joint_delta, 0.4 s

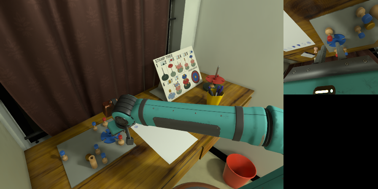R joints -14 -23 122 -17 58 37, 506 58 94, 44 -14 -89, 28 96 -1, 32. Camera 119 359 617, 52 -64 -56, -79 -61 -4

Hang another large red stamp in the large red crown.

R500501503504493500500
